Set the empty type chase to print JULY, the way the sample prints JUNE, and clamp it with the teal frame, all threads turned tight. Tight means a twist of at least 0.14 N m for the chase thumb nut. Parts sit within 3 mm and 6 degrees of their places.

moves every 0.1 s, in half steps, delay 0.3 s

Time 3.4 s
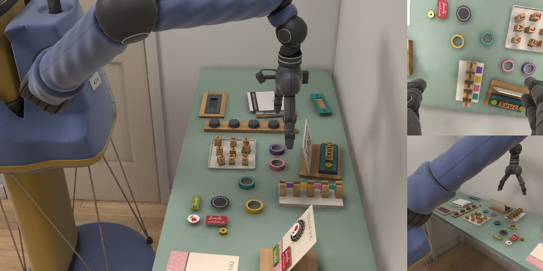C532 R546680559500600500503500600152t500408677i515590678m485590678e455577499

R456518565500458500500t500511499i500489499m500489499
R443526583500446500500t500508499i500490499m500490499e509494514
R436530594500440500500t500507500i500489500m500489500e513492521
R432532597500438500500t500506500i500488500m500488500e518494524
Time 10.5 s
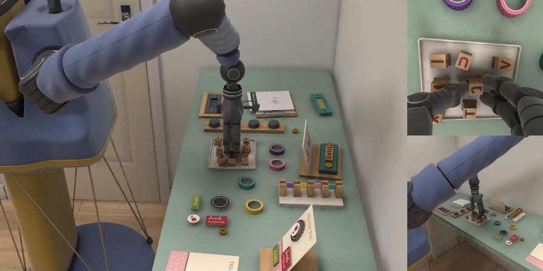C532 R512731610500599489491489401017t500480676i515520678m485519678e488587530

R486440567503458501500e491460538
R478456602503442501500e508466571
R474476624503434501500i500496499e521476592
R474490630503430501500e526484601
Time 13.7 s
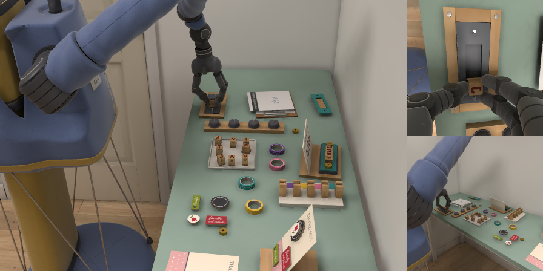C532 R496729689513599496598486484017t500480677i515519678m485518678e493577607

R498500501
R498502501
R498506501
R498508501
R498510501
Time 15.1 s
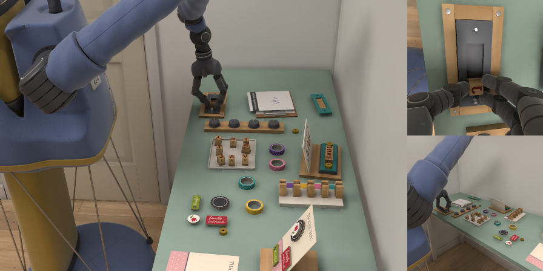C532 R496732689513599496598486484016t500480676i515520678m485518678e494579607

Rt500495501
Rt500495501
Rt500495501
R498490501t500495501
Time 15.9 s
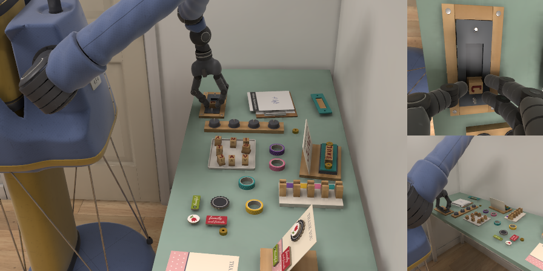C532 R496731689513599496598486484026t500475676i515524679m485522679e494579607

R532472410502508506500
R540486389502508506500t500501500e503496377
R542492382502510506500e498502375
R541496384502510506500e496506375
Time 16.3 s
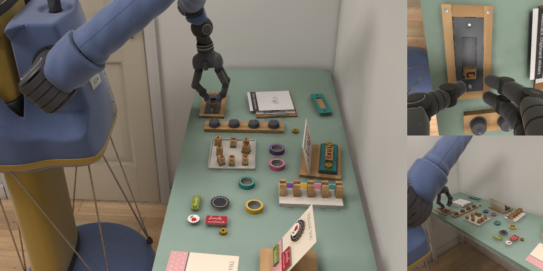C532 R499722681512599496597488481027t500474677i515524678m485524678e491572591

R541498384502510506500e492512377
R543498384502508506500e487512380
R543500384502508506500e482514384
R543498385500510506500e479516393
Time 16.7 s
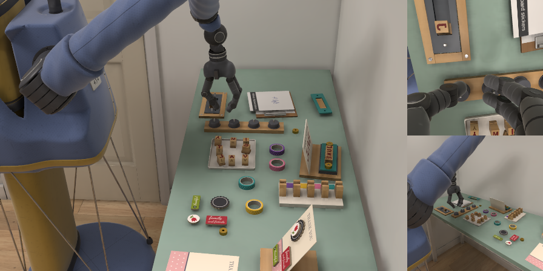C532 R508721656507600498596493475026t500475677i515523678m485524678e490573564

R542500388499510504500e477518400
R537504398499508504500e476518413
R531508412499506504500e482518430
R520510443499506503500
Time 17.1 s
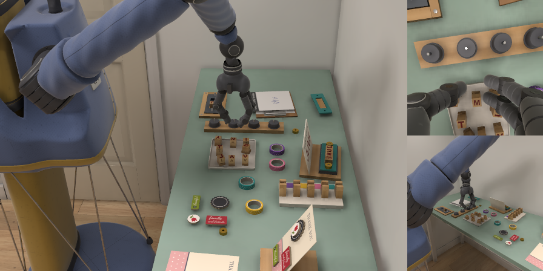C532 R517721631502600500595498468026t500475677i515523678m485524678e484576540

R512510471
R503506491
R500500500
R499498503500500500500
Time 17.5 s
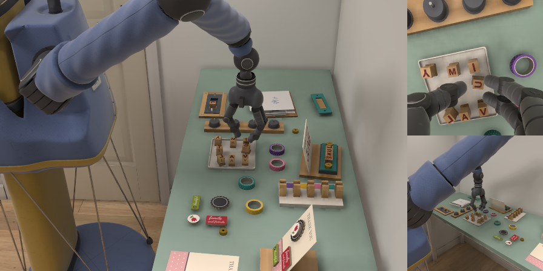C532 R523723614500600501593501464026t500475677i515523678m485524678e482579530

hold
R497500503
R496512506
R496524506499502498500
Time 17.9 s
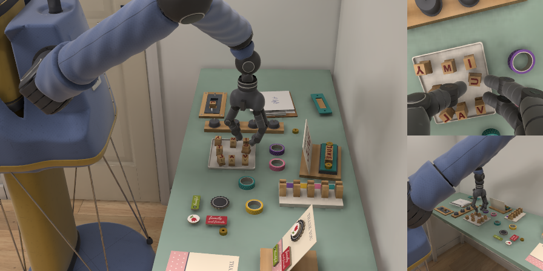C532 R523724613500600500593501463026t500475677i515523678m485524678e482580529

R497530503
R499526503
R498516501
R496508501
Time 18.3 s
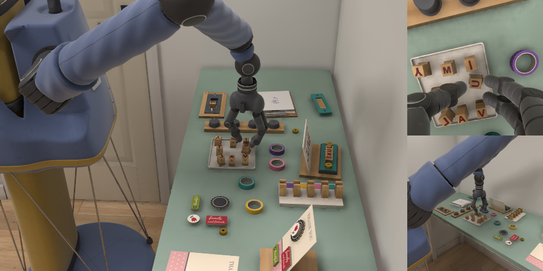C532 R523727614500600500593500463026t500475677i515523678m485524678e483581530

R496502501
hold
hold
Rt500505500i500496500m500496500
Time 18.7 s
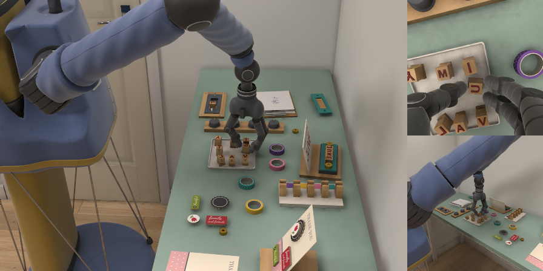C532 R523731614500600500593500463026t500475677i515523678m485524678e486584530

R499498503
Rt500505500i500496500
Rt500505500i500496500m500496500
Rt500499500i500501500m500496500
Rt500501499i500499500m500499500
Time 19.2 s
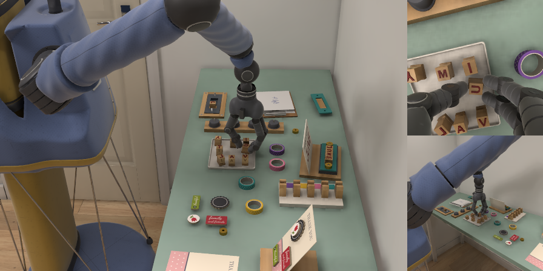C532 R523732614500600500593500463019t500479677i515520678m485521678e486584530

Rt500505498i500497499m500498499
Rt500505498i500497499m500500499
R498496501t500504499i500498499
R498488501m500499499
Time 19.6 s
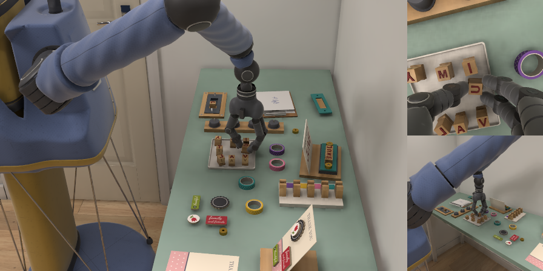C532 R523731614500600500593500463019t500479677i515520678m485519678e486584530

R499476503500502500500
R497456505500508500500e482476497
R495442510498518501500
R489440533498542501500
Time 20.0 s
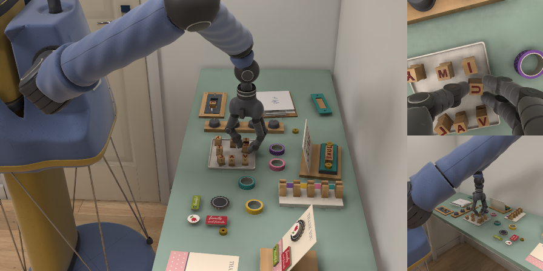C532 R523731614500600500593500463018t500480676i515520678m485520678e485584530

R480452557500564500500i500497499m500498499
R477468572500574500500e516498537
R475482579500576500500m500497500e523502547
R474492582498576501500e530508554
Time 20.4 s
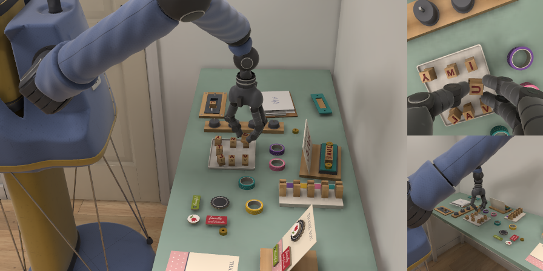C532 R522719618500600500582500443017t500480676i515520678m485520677e482578532

R473496580500576500500e530516549
R473496580500576500500e533518550
R473496580500576500500e532518553
R472498582500576500500e532520555
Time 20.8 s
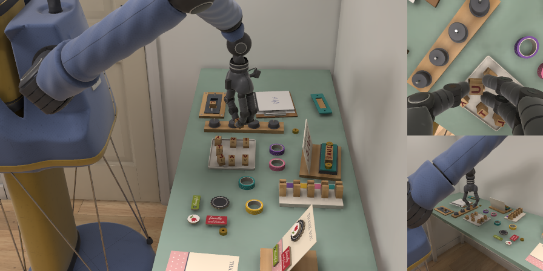C532 R517716634500600499540500408017t500480676i515520678m485520678e487578544

R472498582500578500500e529520558
R474498582500576500500e527518559
R473500580500576500500
R473498580500576500500
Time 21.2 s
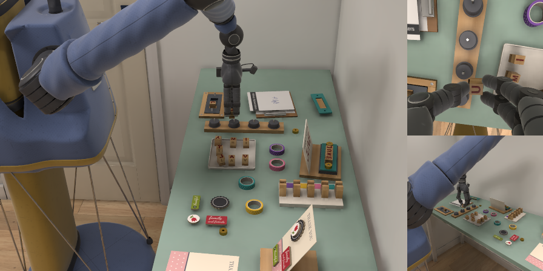C532 R511716651500600500485500401017t500480676i515520678m485520678e494581557

R472498582499578498500
R471498581499576498500e521522567
R471500581500576500500e519522567
R473504580500576500500e519528567
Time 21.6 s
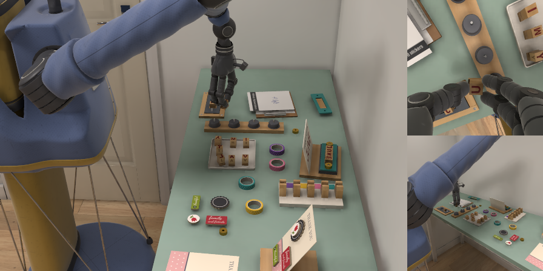C532 R506716668499600500435499424017t500480676i515520678m485520678e499586571

R474510577500574500500e519534567
R478516568499568498500
R482520554499558498500
R488522533500540500500
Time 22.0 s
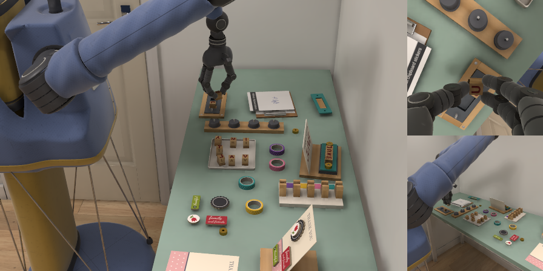C532 R500717685499600499404499471017t500480676i515520678m485520678e503591586

R493518517502524499500
R497508505502512499500
hold
hold
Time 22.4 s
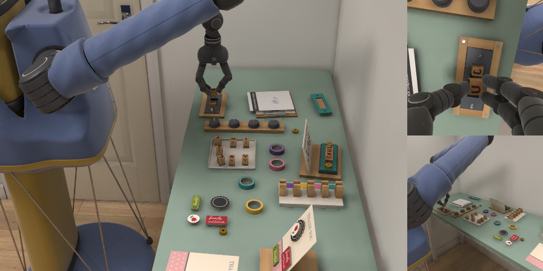C532 R497721695499600499400499507017t500480676i515520678m485520678e506597593

R498500501
R498510501502504499500
R499522498506508500500
R499526498
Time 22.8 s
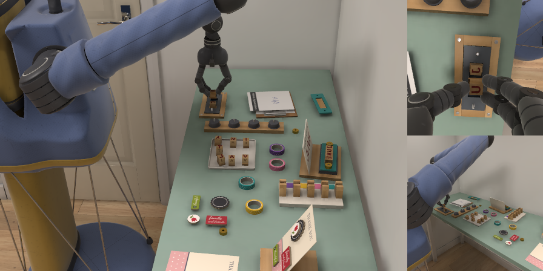C532 R497722695500600500401500510017t500480676i515520678m485520678e506597593

R499524498
R496516499
R497510497
hold
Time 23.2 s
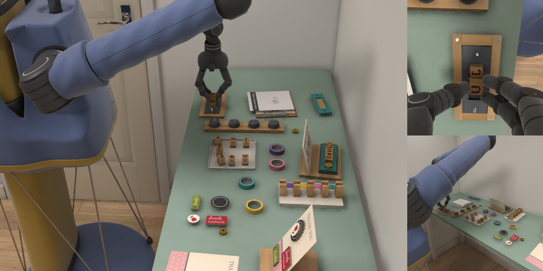C532 R498727694499600503401499514017t500480676i515520678m485520678e509602591

hold
hold
R499498503498502501500
R499500503496502501500
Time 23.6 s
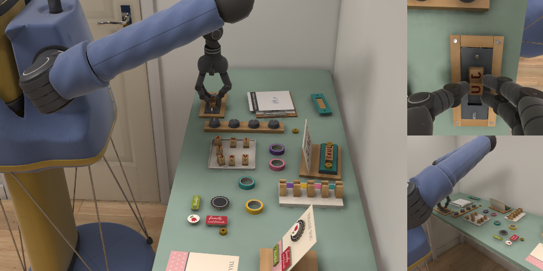C532 R497729694499600503401499514017t500480676i515520678m485520678e509603590

R498504501
R498508501e501502504
R498510501
R498510501
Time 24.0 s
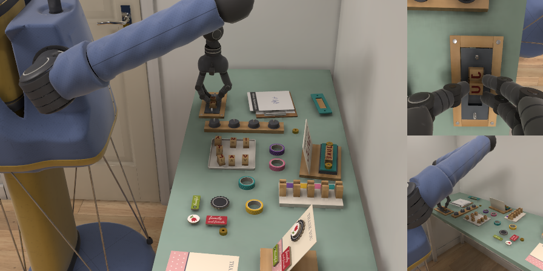C532 R497729694499600502401499515017t500480676i515520678m485520678e509603592

hold
R498502501m500496498
Rm500497499
Rt500502500i500498500m500498499
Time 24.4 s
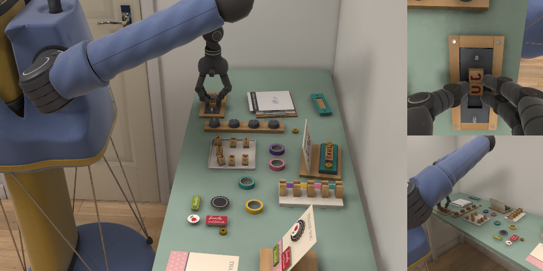C532 R497731694499600501401499515017t500480676i515520678m485520678e509604592

hold
Rt500501500i500499500m500499500
Rt500499500i500501500m500501500
Rt500498500i500502500m500502500
Rt500497500i500504500m500503500
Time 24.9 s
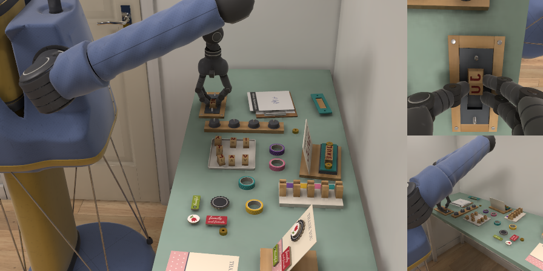C532 R497732694499600501401499514018t500480677i515520678m485520678e509604592

hold
Rt500497500i500501500
hold
R499496503
R499488503
R498478501
R498462492500492500500
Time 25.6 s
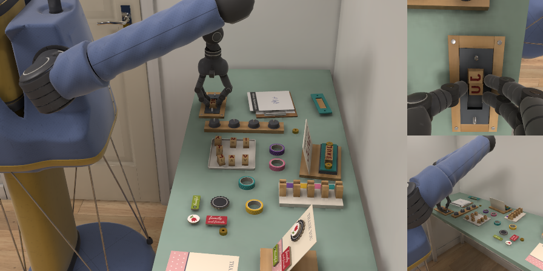C532 R497732693499600501401499514025t500476677i515524678m485523678e509604592

R499450477500482500500
R503456442500464500500
R506472406500446500500e481462407
R505486383500434500500e477468390
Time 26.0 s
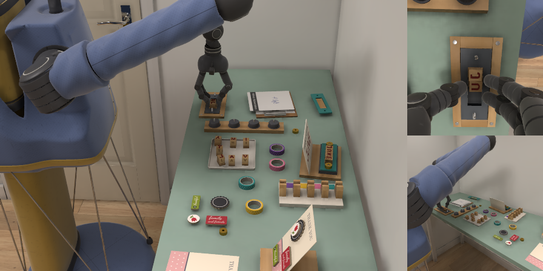C532 R497726692499600502401499511025t500475677i515523678m485523678e507599589

R504494375500430500500e475476382
R506498374500428500500e472482381
R505496377499428498500e467484384
R505498377499428498500e462488382
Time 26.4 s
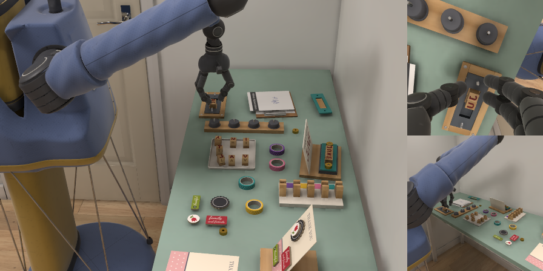C532 R498721675499600502403499477025t500475677i515523678m485523678e504593573

R504498375498428501500e456494382
R507498376498428501500e451496386
R505498377497428499500e448500384
R504498375499428498500e443504386
